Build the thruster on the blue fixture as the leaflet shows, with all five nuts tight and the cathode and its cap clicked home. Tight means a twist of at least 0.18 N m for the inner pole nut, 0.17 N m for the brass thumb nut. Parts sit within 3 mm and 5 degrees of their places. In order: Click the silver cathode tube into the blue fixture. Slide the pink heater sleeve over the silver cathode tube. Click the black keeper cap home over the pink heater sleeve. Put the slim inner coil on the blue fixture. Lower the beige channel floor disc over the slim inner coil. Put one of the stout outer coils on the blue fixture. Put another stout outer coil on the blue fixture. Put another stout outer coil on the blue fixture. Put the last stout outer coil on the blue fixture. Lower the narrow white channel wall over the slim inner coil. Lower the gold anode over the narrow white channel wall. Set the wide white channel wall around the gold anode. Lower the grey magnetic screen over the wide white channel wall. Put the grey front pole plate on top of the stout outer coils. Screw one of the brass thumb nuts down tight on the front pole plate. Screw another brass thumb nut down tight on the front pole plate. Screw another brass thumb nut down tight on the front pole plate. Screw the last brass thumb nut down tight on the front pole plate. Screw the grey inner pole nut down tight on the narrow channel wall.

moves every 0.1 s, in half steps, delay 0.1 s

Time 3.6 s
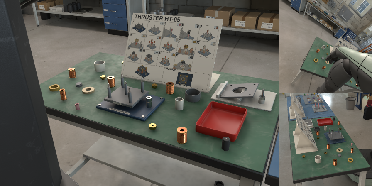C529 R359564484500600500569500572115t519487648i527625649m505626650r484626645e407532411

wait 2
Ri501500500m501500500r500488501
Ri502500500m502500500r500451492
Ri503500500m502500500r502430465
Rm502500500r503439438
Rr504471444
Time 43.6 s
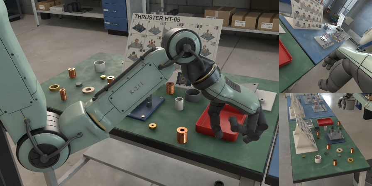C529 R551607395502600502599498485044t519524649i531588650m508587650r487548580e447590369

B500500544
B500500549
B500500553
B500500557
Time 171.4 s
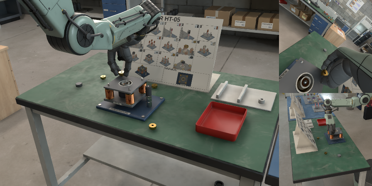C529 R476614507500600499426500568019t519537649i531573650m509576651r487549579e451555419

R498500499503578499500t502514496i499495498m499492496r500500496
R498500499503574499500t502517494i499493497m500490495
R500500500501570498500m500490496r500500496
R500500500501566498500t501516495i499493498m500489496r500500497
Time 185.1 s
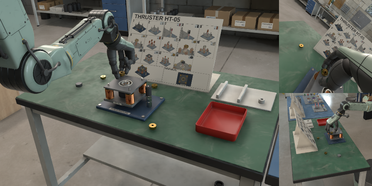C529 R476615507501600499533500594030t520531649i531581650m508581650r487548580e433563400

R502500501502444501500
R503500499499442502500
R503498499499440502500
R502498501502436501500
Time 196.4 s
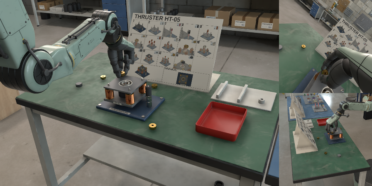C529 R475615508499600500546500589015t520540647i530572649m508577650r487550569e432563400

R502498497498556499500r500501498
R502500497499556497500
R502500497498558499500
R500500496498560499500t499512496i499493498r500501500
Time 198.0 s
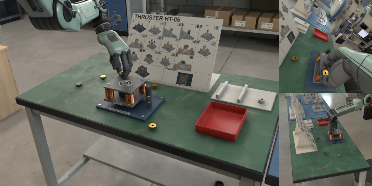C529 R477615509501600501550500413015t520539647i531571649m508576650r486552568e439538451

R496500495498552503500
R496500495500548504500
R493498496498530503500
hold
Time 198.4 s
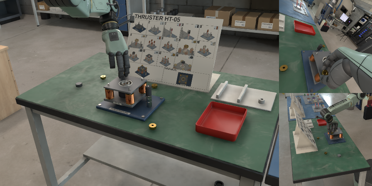C529 R477615508501600500519500402015t520539648i531571649m508576650r486552568e445526461

Rt497514496i499495499
R493500496
Rt498510497i499496498m500494497
Rt500504499i500499499m500498499
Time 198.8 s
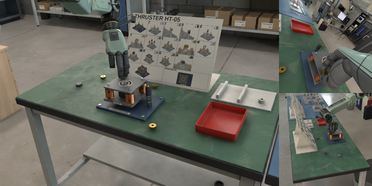C529 R477615508501600500518500402015t519539648i531571649m508576650r486552568e446525461

R492500498499498502500t501500500i500501500m500501500
Rt500499500
R493500496499494502500i500501500m500501500
R495500497499476502500t499499500
R494500499499456502500t499498500i499503500m500503500
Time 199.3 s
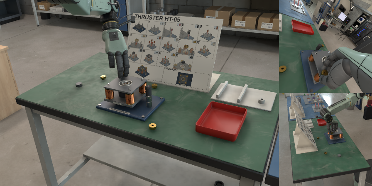C529 R477615508501600500523500403019t520537648i531573650m508577650r486552568e444529458

R495500497499446502500t499497499
R497500498500440500500i499502499
R497500498500432500500t500499500
R498500499500426500500t500501500
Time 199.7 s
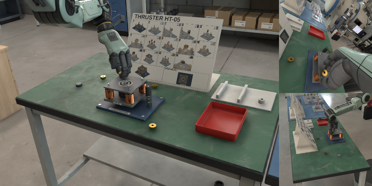C529 R476615508500600500561500421025t520534647i530577649m508580650r486552568e437543445

R497502498499422497500
R498502496499418497500i500499500
R498500496500416500500
R497500498500416500500
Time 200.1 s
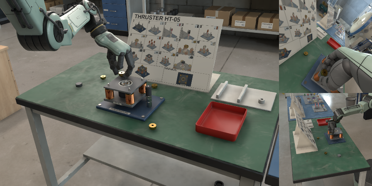C529 R476615508500600500595500469024t520535647i530577649m508580650r486552568e432555426

R499500497501418498500i500498500
R499500497501420498500
R499500497500426500500i501497500
R499502497500430500500
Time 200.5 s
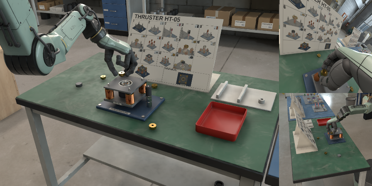C529 R476615508500600499596500529024t520535647i531577649m508580650r486552568e431561409

R499502497502434501500
R499500497502438501500
R499500497503442499500i499498500
R501500498501444498500
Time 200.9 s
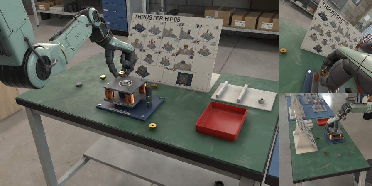C529 R476615508500600500571500570023t520535647i532575649m508580650r486552568e431563401

R501502498500444500500
R501502498499444502500i499498499
R501502498500444500500
R501500498502444501500
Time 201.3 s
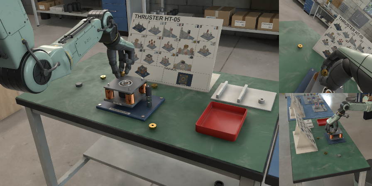C529 R476615507501600499536500593023t520535647i531575650m508580650r486552568e433563400

R501500498501444503500
R501500498499442502500i500499499
R503500499500438500500
R503500499500434500500
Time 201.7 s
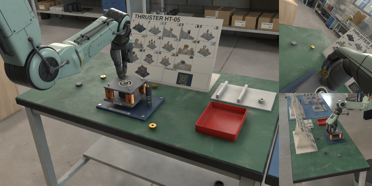C529 R476615507500600500494500600023t520535647i531575649m508580650r486552568e439561405

R503500499499430502500
R503500499499426502500
R502500501499420502500
R502500501499416502500
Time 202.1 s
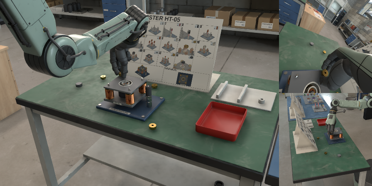C529 R476615507501600500443500582023t520535647i531575649m508580650r486552568e449556417

R502498501500416500500i500500501
R502498501500418500500i500501501
R502496501497430501500
R500496500497460501500i500501500r500500501
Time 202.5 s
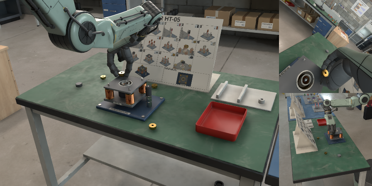C529 R477616507501600501406500535023t520535647i531576650m508580650r486552568e459545433

hold
Rt500498501i500503500r500498505
R500498500t500497501r500499506
Rt500499501i500499501m500498500r500497510
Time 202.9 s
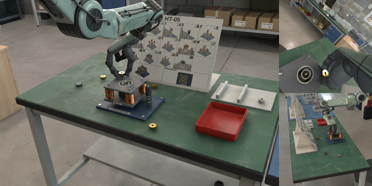C529 R477615507501600500403501524025t520534648i531577649m508580650r487551571e460543435

Rt500503501m500495500r500498508
R500500500500512500500i500496500
R500500500500542500500t500505500i500494500m500495500
R499500497500568500500t500505500m500498500
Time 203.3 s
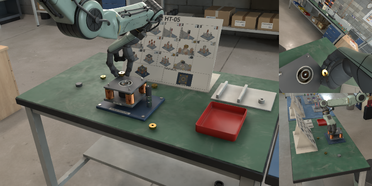C529 R477615508501600500405501532020t520536649i531575650m508576650r487548580e458547431

R499500495502580501500t500501500i500499500m500499500
R499500497502584501500t502514496i499495498m500493497r500500498
R498502499502582501500t504527490i498488495m499485493r500500496
R500500500501578498500t504533486i497484494m499480491
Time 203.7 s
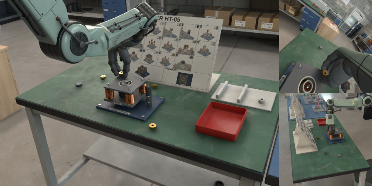C529 R476615507500600499440500580016t520539649i531572650m508576650r487548579e447557415

R500500500501574498500t504532486m499481491r500500496
R500498500503568499500t504534485i497483493m499479490r500500497
R500498500501564498500t503534485r500500497
R500498500501560498500r500501497
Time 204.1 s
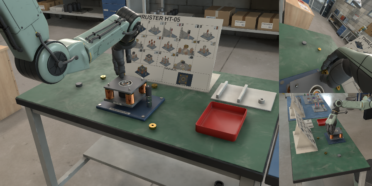C529 R476615507499600500491500600013t521541648i531571649m508576650r487548574e438562404

R500498500501556498500t502531487i497485494m499480491r500501497
R501498498501556498500t502530488i497486495r500501497
R501498498500554500500t502528489m500481492r500501497
R501498498500554500500t501527489i497487495m501482492r500501497
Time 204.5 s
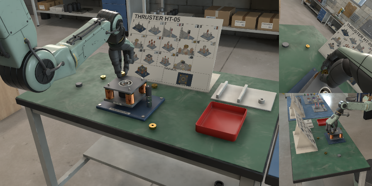C529 R476615507500600500534500594012t521542648i531571649m506575650r487550570e433563400

R501498498500554500500t501526490r500501498
R501498498498556499500t501524491m500483493r500502498
R501498498498556499500i497488496
R501500498498558499500t500523491m499484493
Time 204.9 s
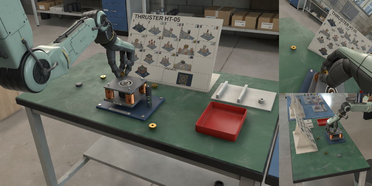C529 R476615508500600500570500572014t521541648i531571649m508576650r487552567e431563402

R499500497498562499500i498489496
R500500496499564502500t500523492
R502500497499568502500
R500500496497574501500t500524491i497488496m500483493
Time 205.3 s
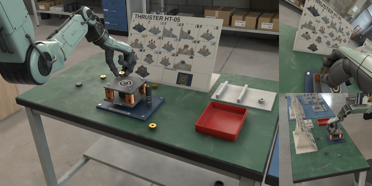C529 R476615508500600501595500532013t521541648i532571650m508575650r487552567e431561411

R500500496497578501500
R499500497497582501500
R499500497496584502500
R500500496496584502500t500523491i497489496m499484493
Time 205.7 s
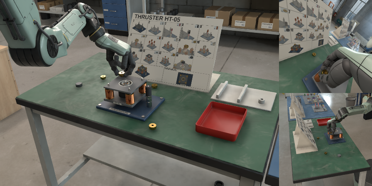C529 R476615509501600501596500472014t521540648i531571650m509575650r487552567e432553430

R499500495496582502500
R499500495499576502500i498490496m499485493
R499500495499572502500
R498500496498566503500t500525491
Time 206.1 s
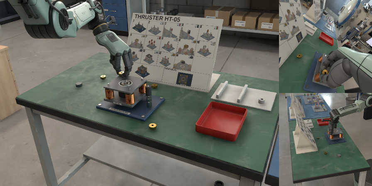C529 R477615509502600501563500422014t520539648i531570649m509575650r487552567e438540448

R498500496498556503500t501528490i497489496m499484493
R498500496500552504500t501529489
R495500497501544503500
R495500497501524503500t501528489
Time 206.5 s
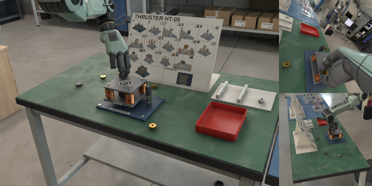C529 R477615508501600500525500403014t520540648i531570649m509575650r487552567e445527460

hold
R495500497
R495500497499500502500
hold
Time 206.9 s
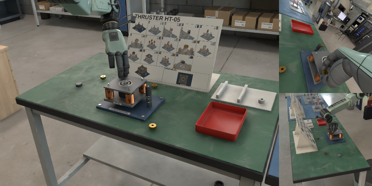C529 R477615508501600500518500402014t520539648i531570649m509575650r487552567e446526461

hold
Rt500518494i498493498m499489496
R495500497501498503500t500504499i500498499m500497499
Rt500499500i500501500m500501500
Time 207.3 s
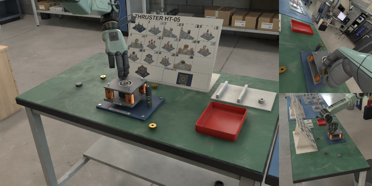C529 R477615508501600500519500402015t521539648i531571650m508575650r487552567e446526461

R495500497499494502500
R494500499499474502500i500501500m500501500
R496502500499456502500t499501500i500501500m500501500
R496502500500448500500t499498500i500503500m500504500
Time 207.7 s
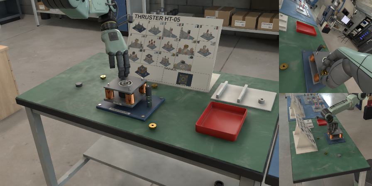C529 R477615508500600499535499406019t521536649i532573650m508576650r487552567e442532456

R496502500502440501500t498495500i499507500m500506500r500498505
R497502498502432501500t498494499i499508500m500504500r500497508
R498502499500426500500t499497500m500501500r500497509
R498502499500420500500i500502500r500499506
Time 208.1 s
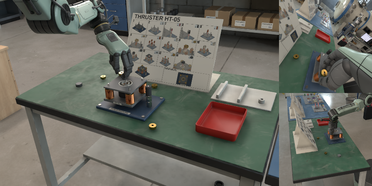C529 R476615508500600500576500434031t519531648i531581650m509581650r487549574e435546441

R497502498500416500500i500499500r500499505
R497500498500414500500
R498500499501414498500
R499500497503418499500
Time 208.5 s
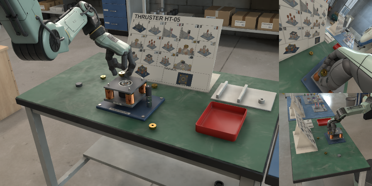C529 R476615508500600499600500492030t520531649i531580650m509580650r487548579e431557422

R499500497502422501500
R499500497502424501500
R498500499503428499500
R500500500503434499500
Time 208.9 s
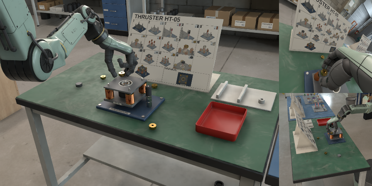C529 R476615507500600499588501547030t520532649i531580650m509580650r487548579e431562406

R501500498503438499500
R501500498503440499500
R501500498500442500500
R501500498500444500500
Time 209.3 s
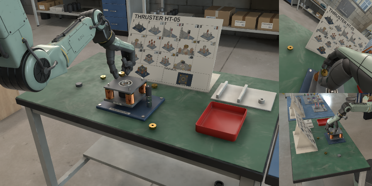C529 R476615507500600499559501581029t520532649i531580650m509580650r487548579e432563400

R500500500502444501500
R500500500502444501500
R503500499502444501500
R503500499502444501500
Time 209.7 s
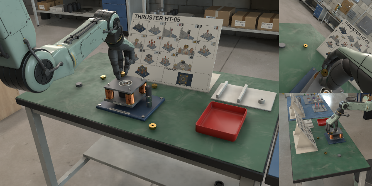C529 R476615507500600499521501598029t520532649i531580650m509580650r487548579e434563401

R503500499502442501500
R502500501500438500500t499500500
R502500501500436500500
R502500501502432501500
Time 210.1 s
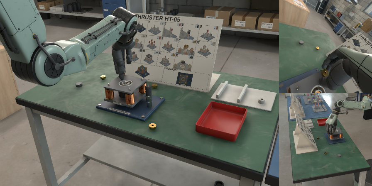C529 R476615507501600499475501597029t520532649i531580650m509580650r487548579e441560407

R503500502502426501500
R503500502500422500500
R503500502499418502500t499499500
R503500502499416502500
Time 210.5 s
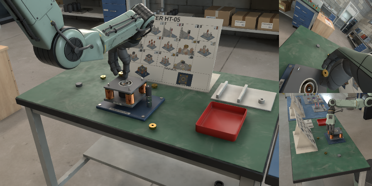C529 R476615507501600500426501567029t520533649i531580650m509580650r487548579e452553421

R502500501499418502500
R501500503499430502500
R501500503500460500500
hold
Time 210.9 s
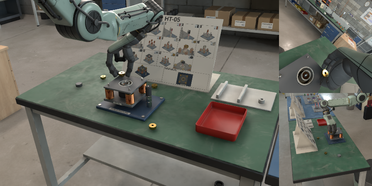C529 R477615507500600500403500525029t519532649i531580650m509580650r487548579e460543435

Rt500499500
hold
Rt500502500i500498500m500497500
Rt500505500i500495500m500495500
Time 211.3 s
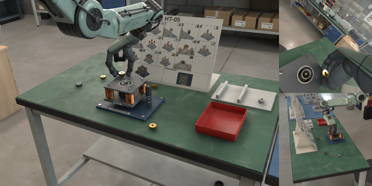C529 R477615507501600500403501524029t519532649i531580650m509580650r487548579e460543435

R500500500500512500500m500495500
R498500499500540500500t500505500i500495500m500495500
R499500497500566500500t500504500i500495500m500499500
R499500497502578501500t501504500i500495500
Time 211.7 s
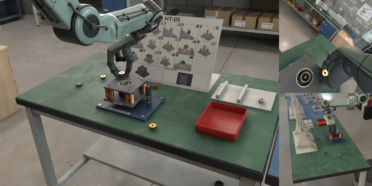C529 R477615507501600499413501550019t519537649i531574650m509576651r487548579e456549427

R499500497502582501500t502511497i499496498m499493497r500500499
R499500497502580501500t504525491i498490496m499484493r500500497
R500502500503578499500t505536484i497485493m498477489r500500496
R500500500501574498500t505535484i497483494
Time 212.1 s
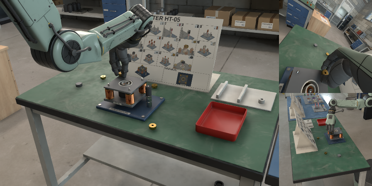C529 R476615507500600499457500590014t520541648i531572649m508576650r487548577e445559412

R500498500501570498500t504536483i497482493m499477490r500500497
R500498500501566498500t503535484r500500497
R500498500501562498500r500500497
R500498500501558498500t502533485i497483493m498479490r500501497
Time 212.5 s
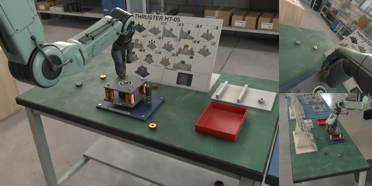C529 R476615507500600500507500600014t521541648i531572649m510576650r487548573e436562402

R498500499501556498500t501530487i497485494m497481491r500501497
R498500499500554500500t501528488i497486495m497482492r500501497
R501498498500552500500t500525490i497488496r500501497
R501498498500552500500r500501498
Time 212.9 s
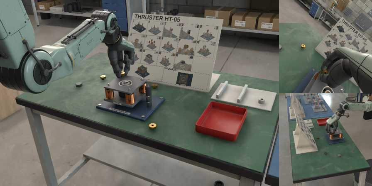C529 R476615507500600500547500588013t521542648i531572649m507576650r487550569e432563399

R501498498500554500500t500524491r500502498
R501498498498554499500
R501500498498554499500
R502500497498554499500
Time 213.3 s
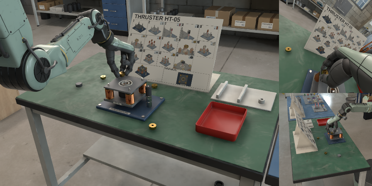C529 R475615508500600501578500562013t520541648i531571649m507575650r487551567e431563402

R502498497498554499500
R502500497497554501500
R502500497497554501500t501526490m500482492
R501500494497556501500
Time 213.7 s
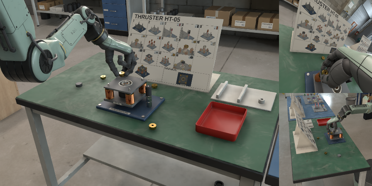C529 R476615509500600501597499526014t518540648i531570649m507576650r487551567e431561411

R501500494497556501500
R501500494497556501500
R500500493497554501500t503525490i498490496
R500500493496554502500
